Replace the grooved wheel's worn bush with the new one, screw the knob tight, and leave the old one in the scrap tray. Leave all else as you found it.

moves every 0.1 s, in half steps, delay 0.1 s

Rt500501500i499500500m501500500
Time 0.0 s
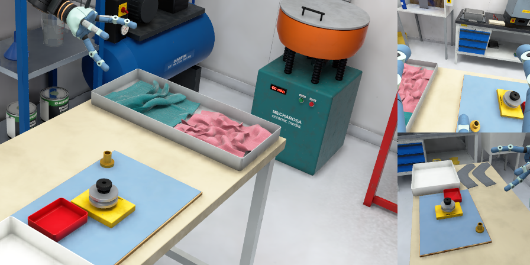C531 R458681663585526455448541425142t500418647i571541647m429541647e332624665

R503500494506504497500t500512500i490494500m510494500
R506502487517512492500
R509504475532522488500t500511500i491495500m509495500
R511506463545532482500t500507499i491495499m509495499
R513510449556542471500t500506500i491495500m509495500
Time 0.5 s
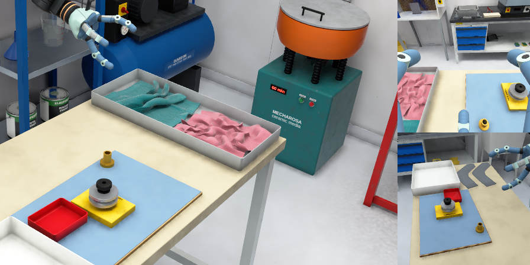C531 R459682659582529450443556440123t500431647i560535647m440535647e334624666

R514514441567554463500t500505500i491495500m509495500
R512516437572560457500t500506500i490494500m510494500
R510518437571562453500t500507500i490494500m510494500
R508520439567564450500t500508500i490494500m510494500
R506522442563564450500t500508500i490494500m510494500
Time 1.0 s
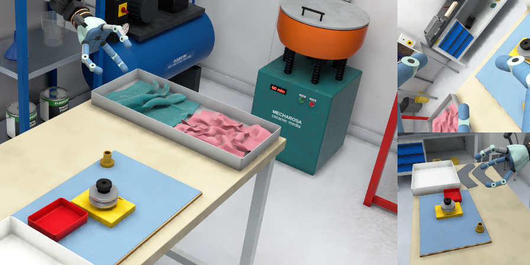C531 R462687642564539433462591517094t500441647i546526647m454526647e344624669

R503524444559568447500t500508500i496498500m504498500
R501524448556568445500t500508500i496498500m504498500
R501528450554570443500t500508500i498499500
R498528451550572444500t500501500i497498500m503498500
R498530451548574442500t500509499i485491497m515491497
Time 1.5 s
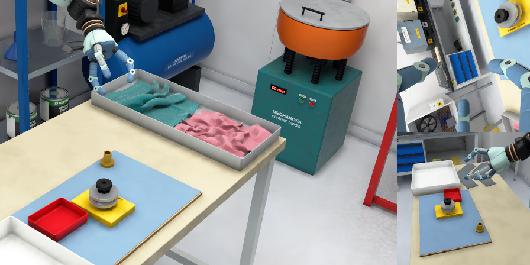C531 R462694627541552425536567565075t500453647i538522647m461522647e356626670

R498532455544576441500t500504500i499499500m501499500
R496532457540578441500t500511498i490494497m510494497
R495532459538578442500t500500501i507504501m493504501
R497534463534580444500t500499501
R497536465532582444500t500496501
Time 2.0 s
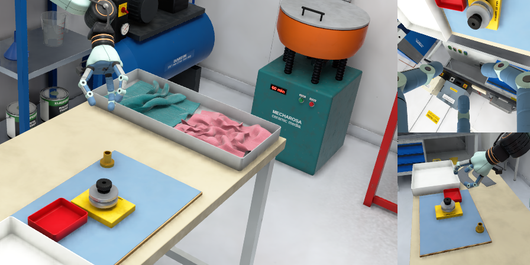C531 R461703615518566427595506530060t500460646i532518646m468518646e367630668

R497536465528584443500
R498534467525584447500m499501500
R498534469525588447500
R500536472523588449500
R499536474518588452500
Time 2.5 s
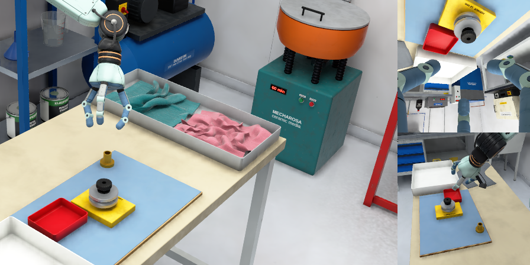C531 R460714607500580439576460448070t500457647i537521647m463522647e378636663

R501534474516590454500
R503534474516594454500
R503534474516596456500
R505534474515596460500
R507532477515596462500
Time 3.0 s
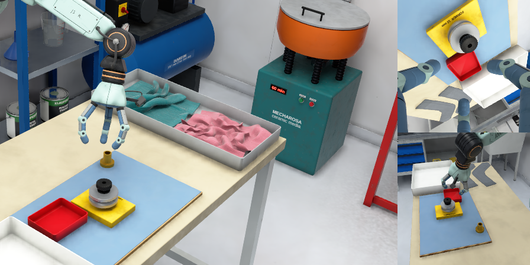C531 R460724600491590458488457410070t500457647i537521647m463522647e386643656

R509530477515596466500
R507530475514598468500
R509528475514600470500
R511526475514600474500
R511524475515592478500
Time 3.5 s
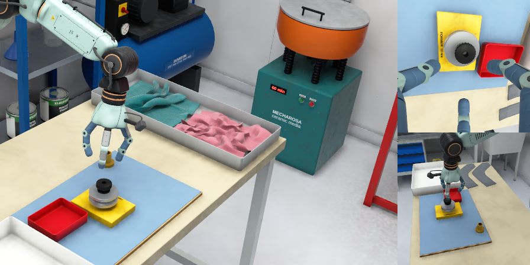C531 R462732594492598481411484457070t500457647i537521647m463522647e392651646

R511520475515584482500
R509516479512572485500
R508512483512562487500
R508508487509546491500
R505506491507532495500
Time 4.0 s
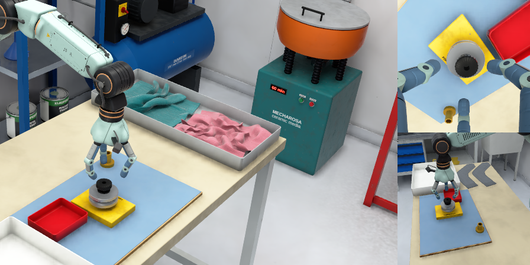C531 R465736589498600497403499524070t500457647i537521647m463522647e395658638

R503504494504518497500
hold
hold
R498500502t500502500i499499500m501499500
R492508501t500505500i496498500m509495500
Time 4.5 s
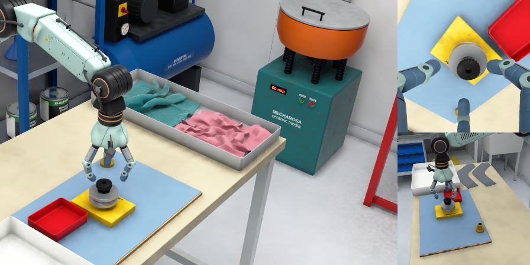C531 R466737588500600500407500535070t500457647i537521647m463522647e395659636

R488516502498500500500t500505500m504497500
R490528501t500506500i495498500m504497500
R496538501t500506500i495497500m504498500
R500536500t500505500
R500528500t500502500i498499500m502499500
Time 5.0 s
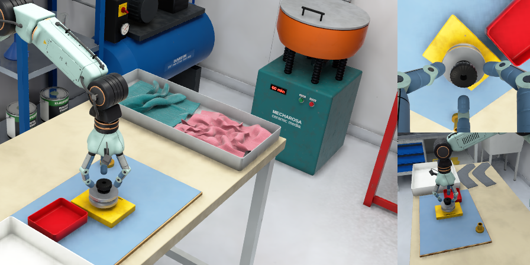C531 R464744588500600500406501535056t500465647i532518647m469518647e394658636

R500518500t500507498i492495498m508496498
R500512500t500505500i496498500m504497500
Rt500512500i490494500m510494500
Rt500504499i495497499m505497499
Rt500517493i479488490m521488490
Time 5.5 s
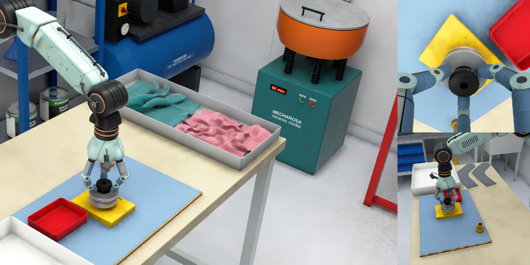C531 R464748588500600500406501535038t500474647i524514647m477513647e395660636

Rt500525486i469482479m532481478
Rt500521490i474485485m528484483
R500498500500496500500i474485485
R500498500500472500500t500520490
R500498500500444500500m528486483
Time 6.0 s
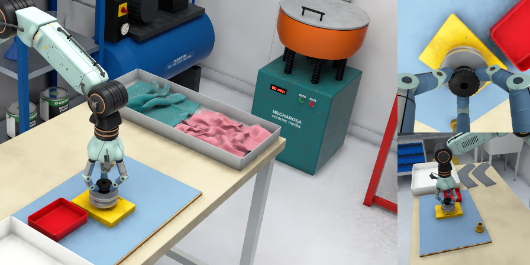C531 R464748588500600500405501532032t500477645i520513645m478511645e395660636

R500498500500416500500t500523488i472481481m533486479
R500496500500392500500t500526486i472476478m538487475
R500496500500384500500t500529483i472471474m543488471
R500496502500382500500
R500496500500382500500i471472474m543489471
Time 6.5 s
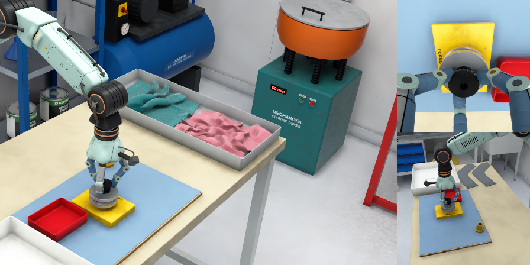C531 R464748588500600500416500446031t500477645i518515645m477507645e395660636

R502496498500382500500i469473473m541488472
R502496498500382500500
R502498498500380500500
R504498499500384500500
R504496501500384500500
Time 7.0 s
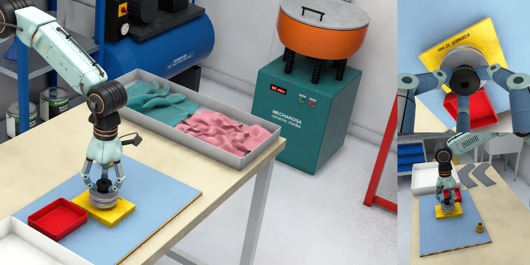C531 R463748588500600500511500401031t500477645i522512645m481510645e395659636

R506496501500382500500i465476472m537485473
R506498503500384500500
R504498503500384500500
R503496504500382500500
R503496504500382500500
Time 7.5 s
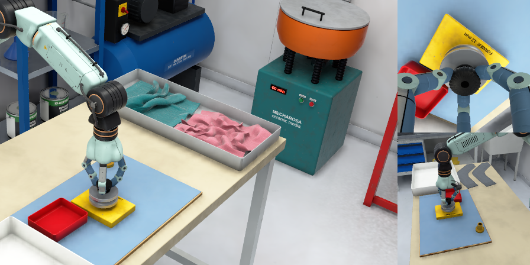C531 R464748588501600500593499464031t500477645i523512645m481511645e395660635

R501496504500382500500
R501496506500384500500
R499496506498384500500
R499496506498382500500
R497496504500382502500
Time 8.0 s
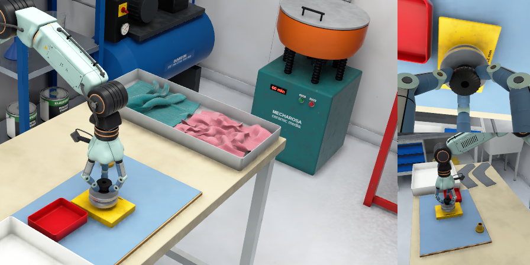C531 R464748588501600500574500567031t500477645i523512645m481511645e395660635

R497496504500382502500
R496496503500384500500
R496496501500382500500
R496496501500386500500
R494496499498404500500
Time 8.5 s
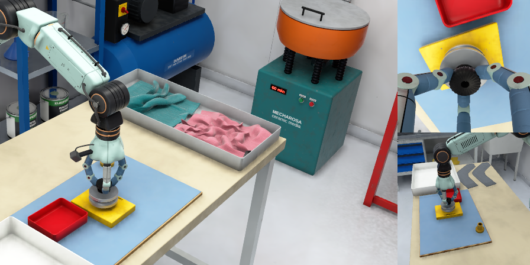C531 R465748589500600500473500596031t500477645i523512645m482511645e396660635

R494496497500428498500
R496496497500460500500
hold
hold
Rt500522489i470481481m528487482
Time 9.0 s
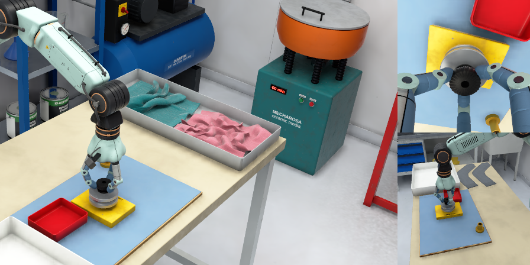C531 R464748589500600500434500575031t500477645i523511645m482511645e395660636

R497496496500506498500t500508497i489493495m511496495
R497496496500528498500t500499500i501500500m499500500
R495498495500558500500t500497500i502501500m498501500
R496498497500586500500t500495500i504502500m496502500
R498500500500606500500t500488501i509506501m489506500
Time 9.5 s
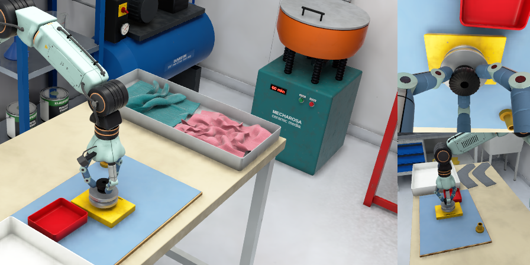C531 R464748588501600500459501591037t500474645i525512645m478513646e395659636

R498500500500612500500t500487501i507505501m487507500
R498500500500612500500t500492501i505504501m491505501
R500500500500614500500m497502501
R500500500500616500500
R500502500502614500500i500501500
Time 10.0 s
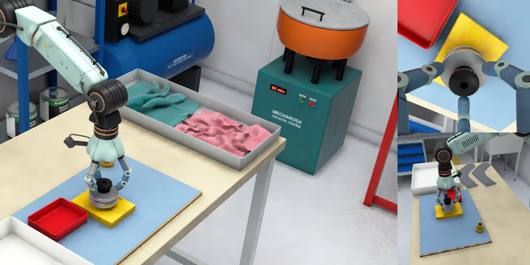C531 R464747588500600499559500581058t500463646i532518647m467519647e395659636

R500502500502614498500
R500500500500614500500
R500498500500616500500
R500500500500614500500
R500500500500612500500
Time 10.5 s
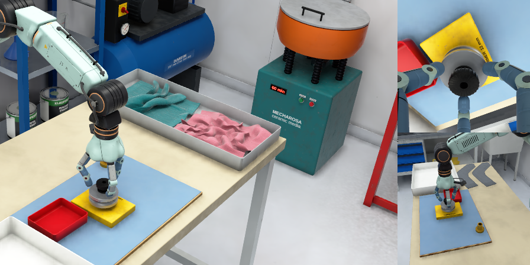C531 R464748588501600500599499486058t500463646i532518647m468519647e395659636

R500500500500614500500
R500500500500614500500
R500500500500614500500
R500500500500614498500
R500500500500614498500
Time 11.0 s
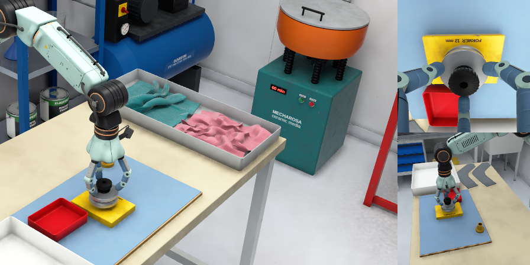C531 R464748588500600499535499406058t500463646i532518647m468519647e395659636

R500500500500614500500t500504500i496498500m504497500
R500500500500614500500
R500500500500614500500t500504500
R500500500500612500500t500503500i496498499m504497499
R500500500500610500500t500509498i488493496m513493496
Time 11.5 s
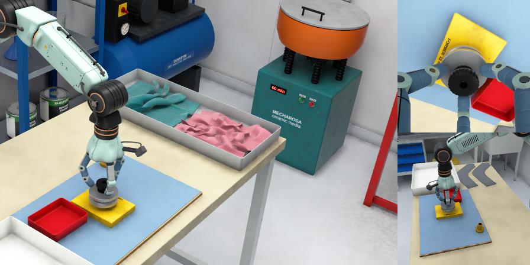C531 R464748588500600500434500425050t500467646i528516647m472516647e395659636

R500500500500594500500t500509500i491495500m509495500
R500500500500570500500t500507498i492495497m509495497
R500500500500540500500t500516493i480489489m521487488
R500502500500508500500t500528484i466482475m534480474
R500500500500474500500t500523489i471485482m528483481
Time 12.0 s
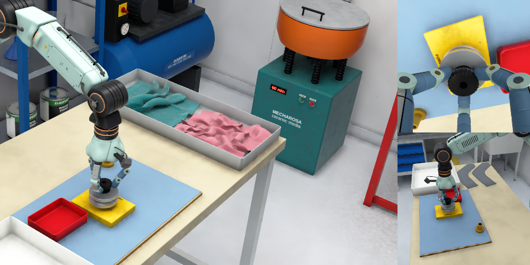C531 R464748588500600500402500480033t500474645i521511644m480512645e395660636

R500498500500444500500t500522489m528483481
R500498500500416500500t500525487i469484479m532481477
R500498500500396500500t500528485i466482475m535479473
R500498500500388500500
R500498500500386500500
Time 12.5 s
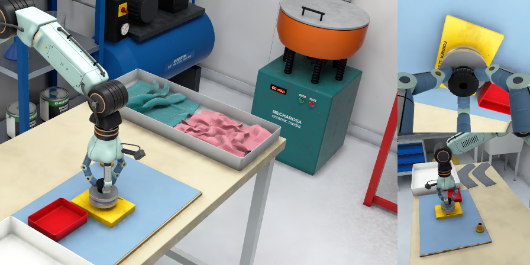C531 R464748588500600500438500421031t500475645i520511644m480512645e395660636

R498498502500386500500
R498498502500384500500
R498498500500386500500
R498498500500386500500
R498498500500388500500
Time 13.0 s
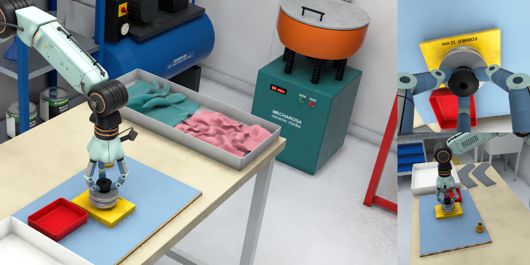C531 R464748588500600500539499408031t500475645i520511644m480512645e395659636

R498498500500384500500
R498498500500384500500i465483475
R498498500500386500500
R498498500500386500500
R500498500500384500500
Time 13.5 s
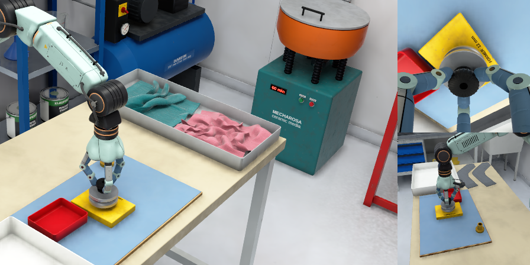C531 R464748589501600500600499491031t500476644i520512644m480512645e395659636

R500498500500386500500
R500498500500386500500
R500498500498384500500
R500498500498386500500i468479475m537483472
R500498500500388500500t500526485m538485472
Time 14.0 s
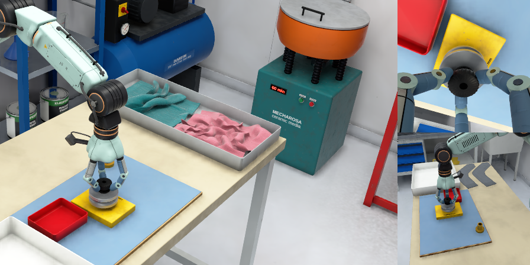C531 R464748589501600499555500584031t500476644i517515644m478508645e395659636

R500498498500386500500
R500496500500386500500i469477475m539486472
R500496500500390500500
R500498500500406500500
R500496500498428500500
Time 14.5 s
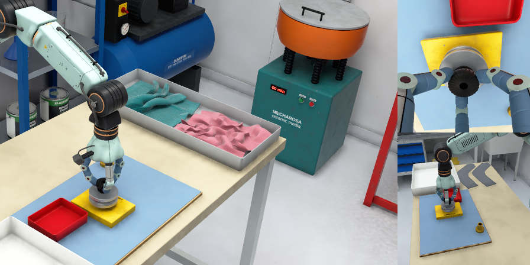C531 R464748588501600500455500590031t500476644i518514644m478509645e395659636

R500496500498460500500t500526486i469477475m539487472
R500498500500486500500
hold
hold
Rt500520490i474482482m530486481
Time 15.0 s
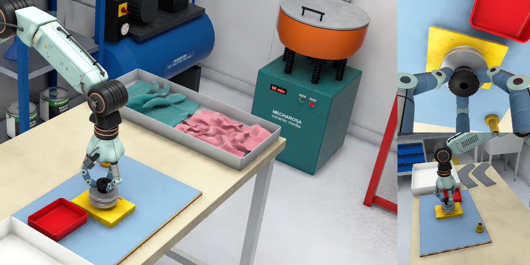C531 R464748588500600500434500575031t500476644i519514644m479510645e395659636

R498498500500506500500t500507497i490493495m512496495
R498498500500528500500t500499500i501500500m499500500
R498498500500556500500t500497500i502502500m497502500
R500498500500584500500t500496500i503503500m496502500
R500500500500604500500t500490501i509505501m491506501
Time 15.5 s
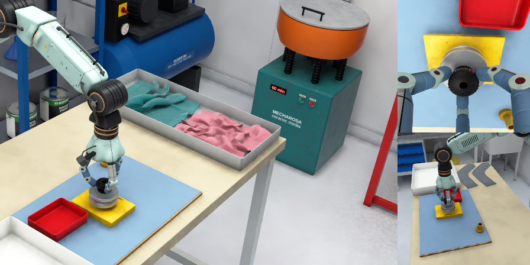C531 R464747588500600500459500591037t500473645i521514645m476512645e395659636

R500500500500612500500t500490501i512505501m491507501
R500500500500616500500t500493501i509503501m494505501
R500500500500616500500t500498501i504501501m497503501
R500500502500614500500
R500500502500614500500t500500501
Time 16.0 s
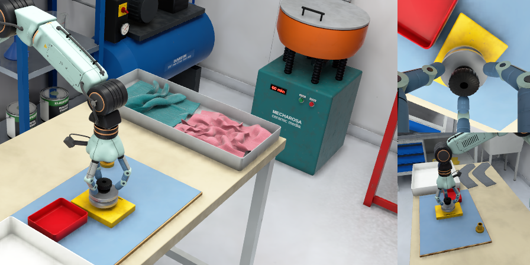C531 R464747588501600500560500580058t500463646i532519646m468518646e395659636

R500500500500612500500
R502502500500612500500
R502502500500614500500
R500500500500614498500
R498500500500614498500
